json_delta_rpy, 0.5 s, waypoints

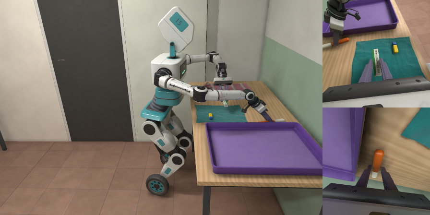R 756 -160 29, 58 29 -77, -46 89 -1, 39. L 458 -36 92, 18 -62 -77, -96 -28 0, 26. Base. Camera 557 -1694 813, -30 85 -43, 95 31 -5

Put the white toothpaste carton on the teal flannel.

{"right": {"position": {"x": 0.1, "y": -0.2, "z": 0.2}, "rotation": {"roll": 0.1, "pitch": 0.4, "yaw": 0.5}, "grip": 0.28}, "left": {"position": {"x": -101.7, "y": -7.5, "z": -21.2}, "rotation": {"roll": 0.0, "pitch": 0.2, "yaw": -3.9}, "grip": 0.19}, "base": {"forward": -0.1, "left": 0.0, "turn_left": 0.0}}
